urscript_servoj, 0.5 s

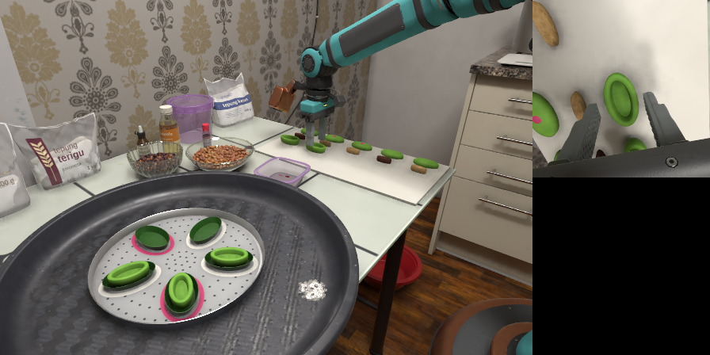R joints 22 15 101 0 64 -10, 721 -268 47, 0 0 -100, 21 98 0, 49. Camera 343 678 449, 45 -76 -46, -87 -50 -2
servoj([0.3861, 0.2634, 1.7678, 0.0001, 1.1087, -0.1772])
rq_move(141)

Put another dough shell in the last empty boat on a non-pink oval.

servoj([0.3855, 0.2696, 1.7875, 0.0020, 1.0753, -0.1863])
rq_move(160)
